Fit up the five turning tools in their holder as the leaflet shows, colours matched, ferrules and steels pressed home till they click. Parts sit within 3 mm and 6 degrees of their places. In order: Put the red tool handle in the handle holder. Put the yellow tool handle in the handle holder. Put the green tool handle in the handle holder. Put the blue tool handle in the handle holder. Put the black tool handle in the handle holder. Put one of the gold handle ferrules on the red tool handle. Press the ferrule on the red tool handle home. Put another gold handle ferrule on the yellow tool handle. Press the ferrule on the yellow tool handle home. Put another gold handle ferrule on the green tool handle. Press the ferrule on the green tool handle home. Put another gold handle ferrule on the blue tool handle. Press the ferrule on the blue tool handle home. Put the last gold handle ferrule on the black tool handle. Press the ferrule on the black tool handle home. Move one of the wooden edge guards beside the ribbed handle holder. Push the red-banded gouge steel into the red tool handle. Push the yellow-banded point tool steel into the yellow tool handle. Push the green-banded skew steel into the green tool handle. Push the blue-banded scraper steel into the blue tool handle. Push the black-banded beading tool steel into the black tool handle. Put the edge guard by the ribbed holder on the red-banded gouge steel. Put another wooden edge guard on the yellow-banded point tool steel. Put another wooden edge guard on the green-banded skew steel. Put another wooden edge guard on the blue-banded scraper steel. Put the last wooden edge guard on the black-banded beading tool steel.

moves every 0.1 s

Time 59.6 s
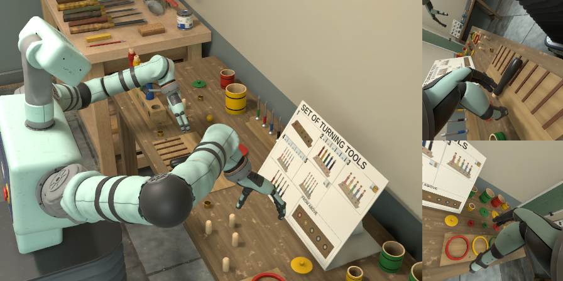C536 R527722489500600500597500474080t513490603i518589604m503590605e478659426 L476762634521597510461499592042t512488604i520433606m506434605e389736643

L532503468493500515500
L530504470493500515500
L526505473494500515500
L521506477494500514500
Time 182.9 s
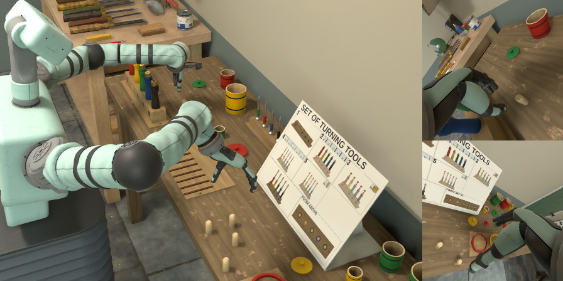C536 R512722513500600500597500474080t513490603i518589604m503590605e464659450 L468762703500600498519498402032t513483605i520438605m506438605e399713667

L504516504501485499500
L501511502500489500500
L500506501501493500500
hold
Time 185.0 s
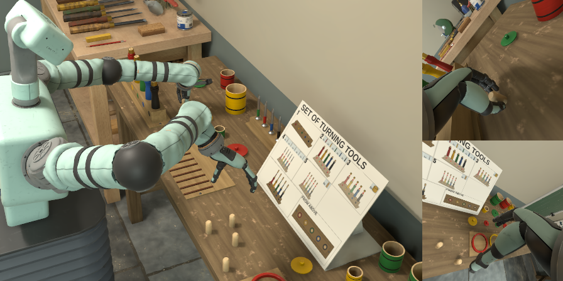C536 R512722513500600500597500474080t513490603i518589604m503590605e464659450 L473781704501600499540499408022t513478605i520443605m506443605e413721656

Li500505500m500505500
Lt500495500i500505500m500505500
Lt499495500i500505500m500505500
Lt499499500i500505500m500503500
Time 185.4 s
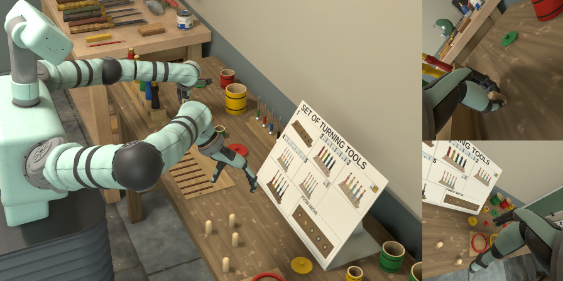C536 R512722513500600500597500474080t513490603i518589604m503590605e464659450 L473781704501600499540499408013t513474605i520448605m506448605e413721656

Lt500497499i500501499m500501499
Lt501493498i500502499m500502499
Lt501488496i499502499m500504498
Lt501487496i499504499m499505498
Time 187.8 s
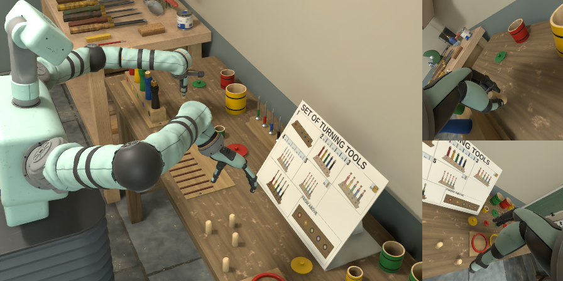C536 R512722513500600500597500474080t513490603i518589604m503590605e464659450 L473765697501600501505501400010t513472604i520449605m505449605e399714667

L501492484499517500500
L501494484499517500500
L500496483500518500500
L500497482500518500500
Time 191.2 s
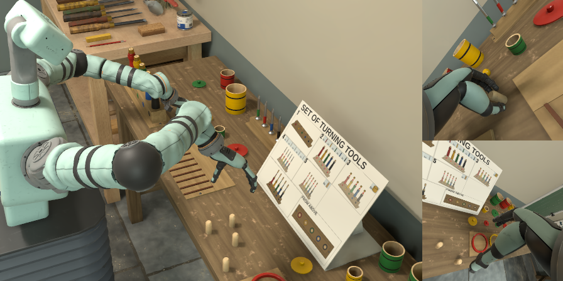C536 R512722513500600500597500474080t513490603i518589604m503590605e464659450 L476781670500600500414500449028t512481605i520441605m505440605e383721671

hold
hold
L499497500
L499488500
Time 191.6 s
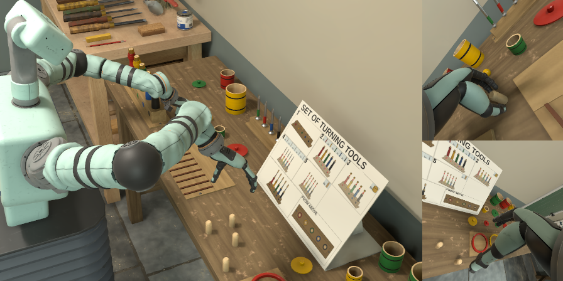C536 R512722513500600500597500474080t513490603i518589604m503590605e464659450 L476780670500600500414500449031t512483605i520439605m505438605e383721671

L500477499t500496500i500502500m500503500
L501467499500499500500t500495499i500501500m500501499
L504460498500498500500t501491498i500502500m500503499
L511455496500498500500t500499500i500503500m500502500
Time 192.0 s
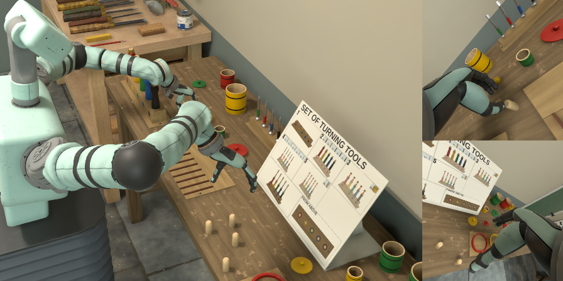C536 R512722513500600500597500474080t513490603i518589604m503590605e464659450 L477765669501600500415501448024t513477604i520440605m505441604e383715673

L518452495500497500500t500497500i500501500
L523454494500496501500t500495500i500502500m500503500
L527456492500496501500t500501500i500499500m501500500
L531459491500496500500t500503500i500501500
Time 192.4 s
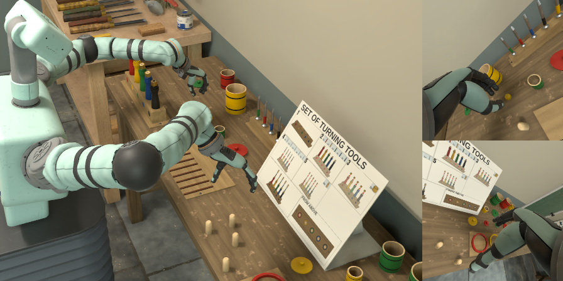C536 R512722513500600500596500474080t513490603i518589604m503590605e464659450 L489746667500600500418500443020t513475604i520442605m505443605e394708671

L534463490500496500500m500499500
L538469489500495500500
L541479489501494499500
L537502490501495499500
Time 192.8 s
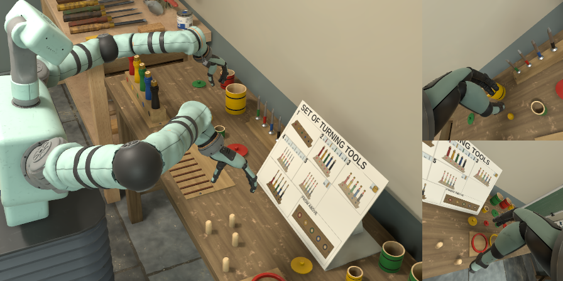C536 R512722513500600500597500474080t513490603i518589604m503590605e464659450 L506735662499600499423499437024t513479604i520442605m505442605e413702661

L529522492501496499500
L516527495501497499500
L505523498501498499500
L499514500
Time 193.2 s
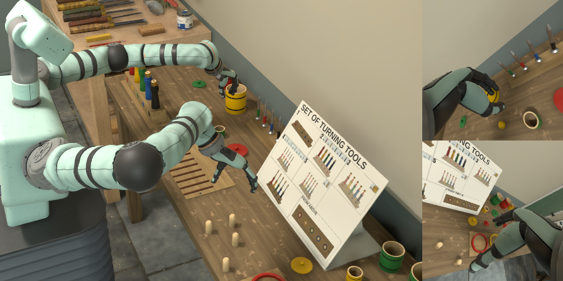C536 R512722512500600500597500474080t513490603i518589604m503590605e464659450 L513746660499600500425499434024t513479604i520443605m505442605e421706653

hold
hold
hold
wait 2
L498499501
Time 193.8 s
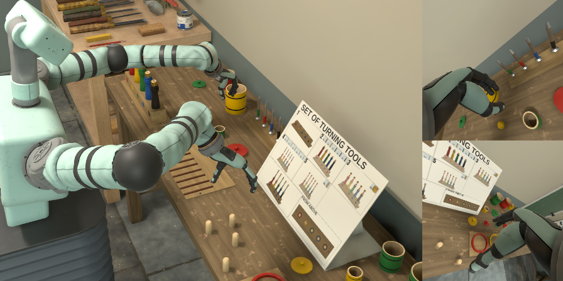C536 R512722512500600500597500474080t513490603i518589604m503590605e464659450 L513746660500600500425500434024t513479604i520443605m505442605e420707653

hold
L499498501
L499498500
hold
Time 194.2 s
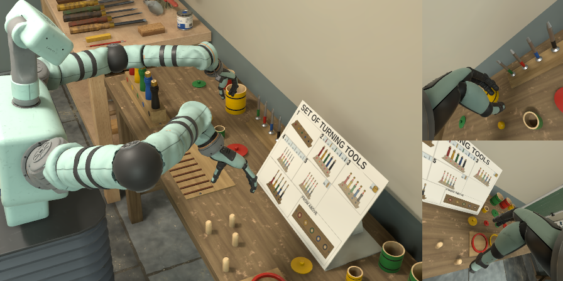C536 R512722513500600500597500474080t513490603i518589604m503590605e464659450 L513746660500600500425500434024t513479604i520443605m505442605e420707653

hold
B504498500
B514494500
B528488499
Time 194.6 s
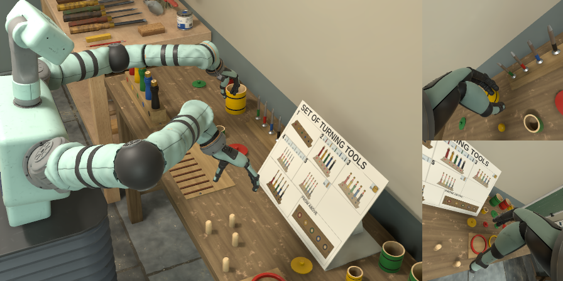C536 R515721513501600500597499474080t513490603i518589604m503590605e467659450 L516745661500600500425500434024t513479604i520443605m505442605e423707653

B540482498
B547479498
B547479499
B542481499
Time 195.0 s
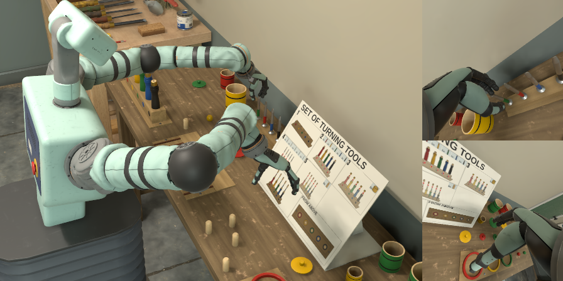C536 R540723512499600500596501473080t513490603i518589604m503590605e487659450 L542748660499600500425499434024t513479604i520443605m505442605e445707652

B533486499
B520492499
hold
hold
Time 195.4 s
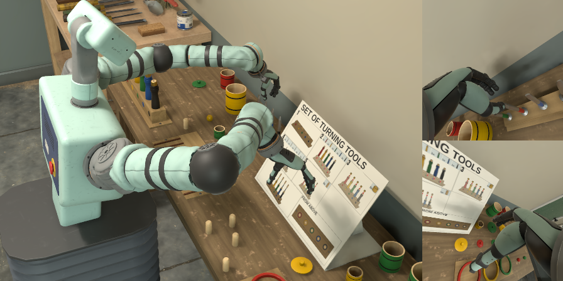C536 R546722511500600500596500473080t513490603i518589604m503590605e497659449 L548746659500600500425500434024t513479604i520443605m505442605e455707653

hold
hold
hold
hold
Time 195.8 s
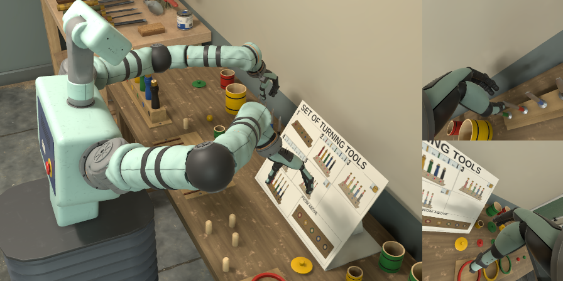C536 R546722511500600500596500473080t513490603i518589604m503590605e497659449 L548747659499600500425500434024t513479604i520443605m505442605e455707652

hold
hold
hold
hold
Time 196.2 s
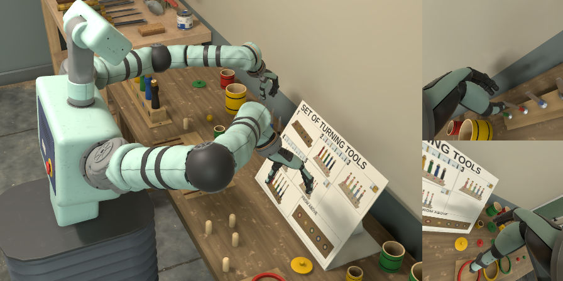C536 R546722511500600500596500473080t513490603i518589604m503590605e497659449 L547746659500600500425500434024t513479604i520443605m505442605e455707653

L496507499
L493517498
L494526499
L496532500
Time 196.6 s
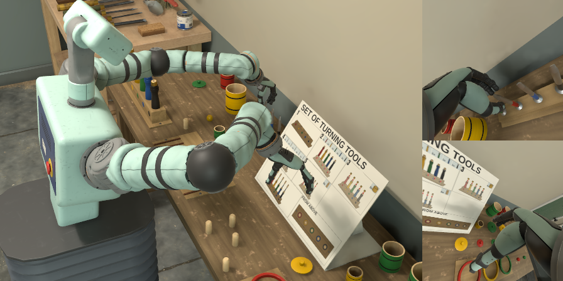C536 R546722511500600500596500473080t513490603i518589604m503590605e497659449 L546754659500600500425500434024t513479604i520443605m505442605e454711653

L497532500
L499528500
L499522499
L498516499
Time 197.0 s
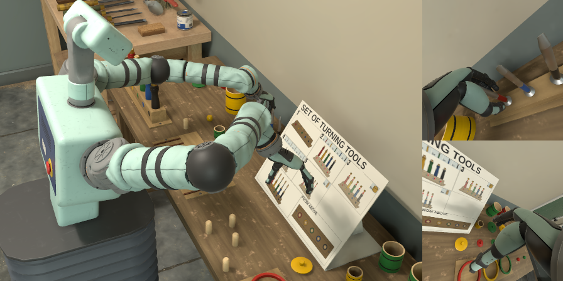C536 R546722511500600500596500473080t513490603i518589604m503590605e497659449 L546768659499600500425500434024t513479604i520443605m505442605e454717651

L498507500
hold
hold
Lt500498500i500502500m500502500
Lt500496500i500504500m500504500
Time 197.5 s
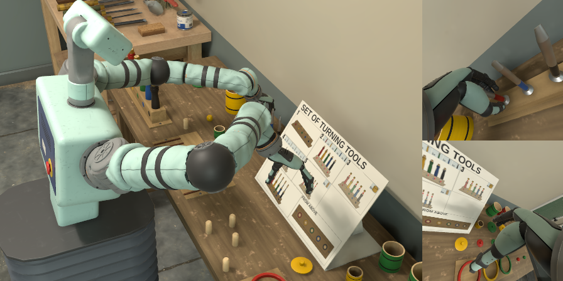C536 R546722511500600500596500473080t513490603i518589604m503590605e497659449 L546769659500600500425500434023t513479604i520443605m505442605e453718651

hold
Lt500496500i500504500m500504500
Lt500497500i500504500m500504500
Lt500497500i500504500m500504500
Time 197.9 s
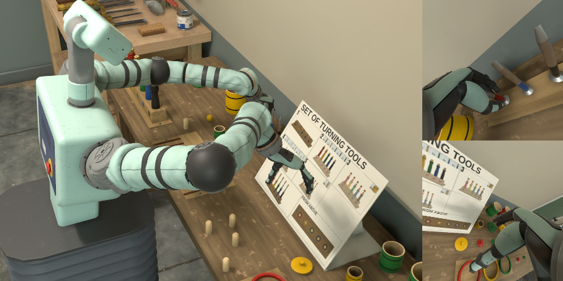C536 R546722511500600500596500473080t513490603i518589604m503590605e497659449 L546769659500600500425500434014t513474604i520448605m505447605e453718651

Lt500497500i500504500m500504500
Lt500497500i500504500m500504500
Lt500497500i500504500m500504500
Lt500497500i500505500m500504500
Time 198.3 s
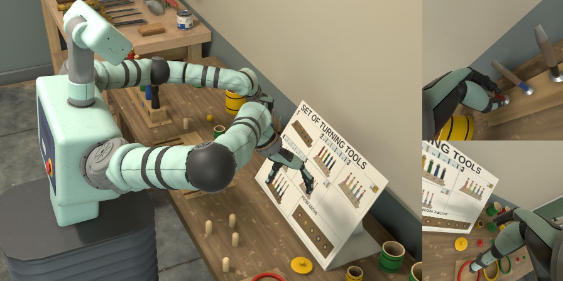C536 R546722511500600500596500473080t513490603i518589604m503590605e497659449 L546769659500600500425500434007t513471604i520452605m505452605e453718651

Lt500496500i500505500m500504500
Lt500501500i499500500m500504500
Lt500499500i499501500
Lt500495498i499503499m500501499
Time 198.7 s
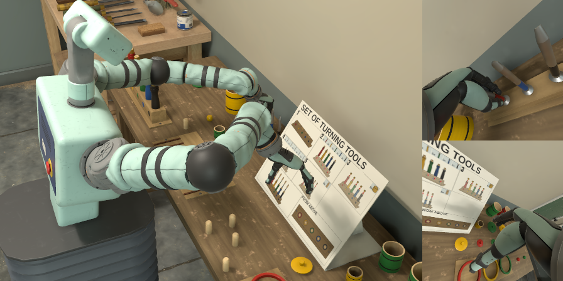C536 R546722511500600500596500473080t513490603i518589604m503590605e497659449 L546769659500600500425500434005t513472605i520454606m505455606e453718651

Lt501489497i499506498m500502498
Lt501490497
hold
Lm500503498
hold
Lt501491497
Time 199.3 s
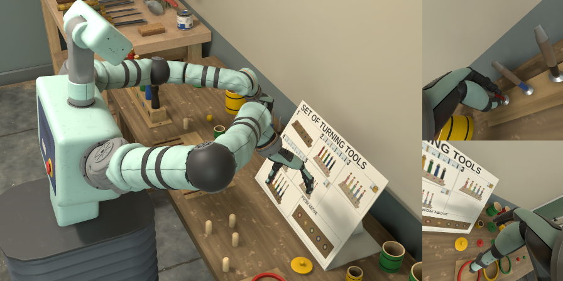C536 R546722511500600500596500473080t513490603i518589604m503590605e497659449 L546769659500600500425500434002t513469604i520455606m505455604e453718651

hold
L499497500i499506498
L499488500
L499477499t501490497m499504499
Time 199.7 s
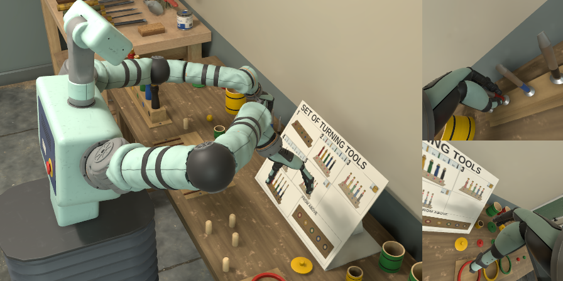C536 R546722511500600500596500473080t513490603i518589604m503590605e497659449 L546766659500600500425500434002t513469604i521455606m505455604e453717651

L498468500
L497463501
L495457503t502489496i498507497m500504498e499479507
L491451505e497475509
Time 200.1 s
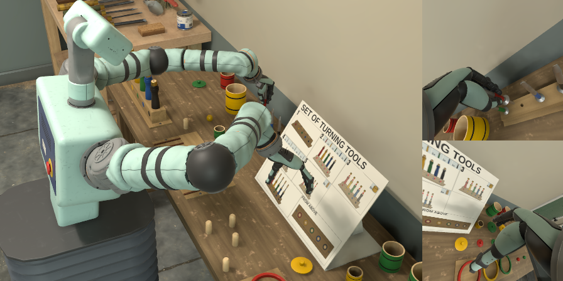C536 R546722511500600500596500473080t513490603i518589604m503590605e497659449 L545749660500600500425500434001t513469604i521455606m505456605e453710655

L485451509499499500500t502488496i498508497m500504498
L480452513
L474457517500499500500
L469461520
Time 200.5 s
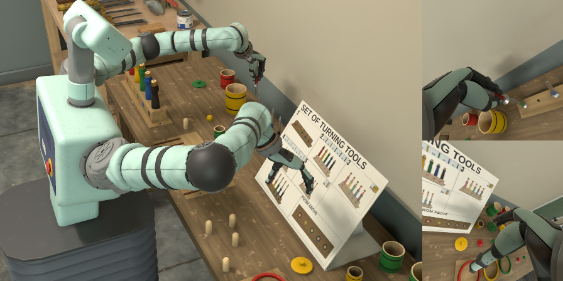C536 R546722511500600500596500473080t513490603i518589604m503590605e497659449 L535730666501600500426501433000t513468604i521455606m505456604e446701661

L466466524
L463471526500499501500
L460476527
L459480528499499500500
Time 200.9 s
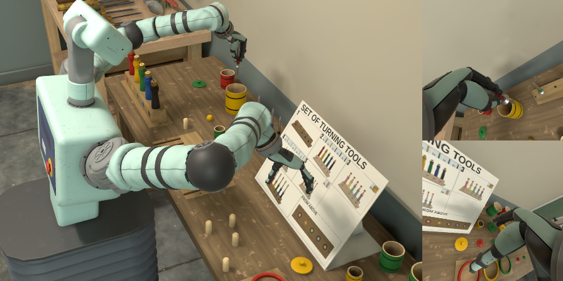C536 R546722511500600500596500473080t513490603i518589604m503590605e497659449 L522720676500600501426501433000t513468604i521455606m505456604e432695670

L458483528499499500500
L457486529500499501500
L457489530500499501500
L457491530
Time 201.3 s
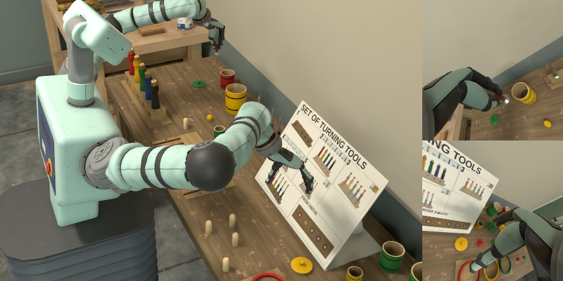C536 R546722512500600500596500473080t513490603i518589604m503590605e497659449 L501714691501600500427501432000t513468604i521455606m505456604e414691675

L457493529499499501500
L457495529
L457496529500499500500
L456497529
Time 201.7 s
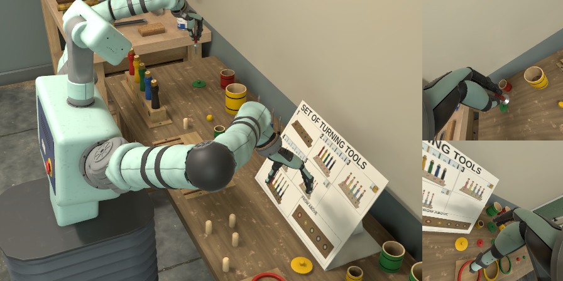C536 R546722512500600500596500473080t513490603i518589604m503590605e497659449 L482712704501600500428500431000t512468604i521455606m505456604e396686676

L456499529500499500500
L457500529500498501500
L457501528
L457501528500499500500
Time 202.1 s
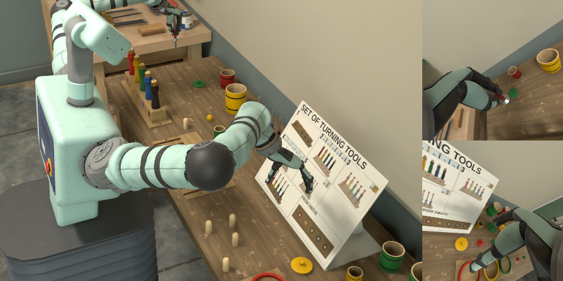C536 R546722512500600500596500473080t513490603i518589604m503590605e497659449 L463713717500600499429500430000t512468604i521455606m505456604e381677671

L457503528
L457504528500499500500
L457505528
L458506528501499500500
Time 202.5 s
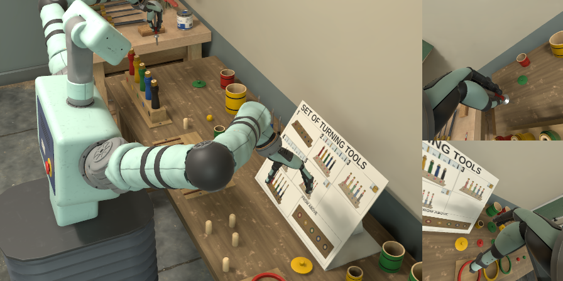C536 R546722512500600500596500473080t513490603i518589604m503590605e497659449 L445716731501600499430500429000t512468604i521455606m505456604e374669665

L458507528
L458508528500499501500
L459510527500498501500
L462511524
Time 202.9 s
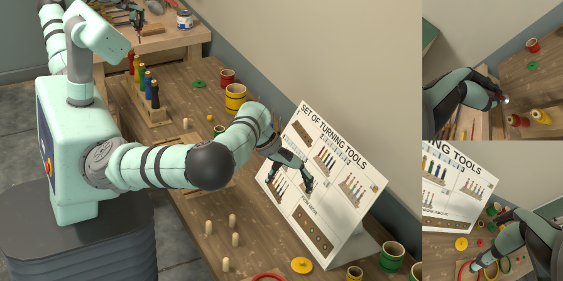C536 R546722512500600500596500473080t513490603i518589604m503590605e497659449 L427721743501600499431500427000t512468604i521455606m505456604e373669665

L470510518
L481508512
L491504505
L497500500501499500500
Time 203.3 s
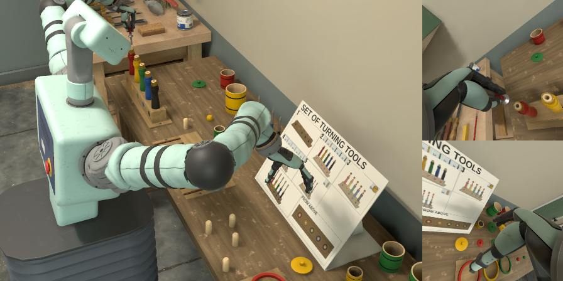C536 R546722512500600500596500473080t513490603i518589604m503590605e497659449 L420725749501600499431500427000t512468604i521455606m505456604e373672667

hold
hold
L499497498
hold
L499497497
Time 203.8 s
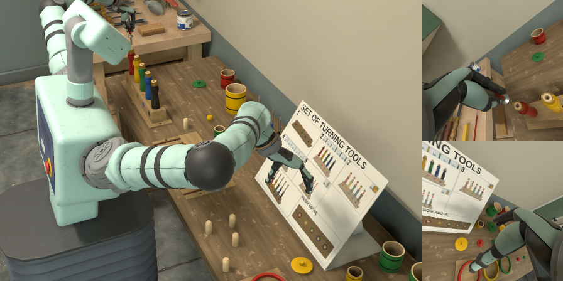C536 R546722512500600500596500473080t513490603i518589604m503590605e497659449 L420725748501600500432500427000t512468604i521455606m505456604e373671666

L500497497
L500497497
hold
hold
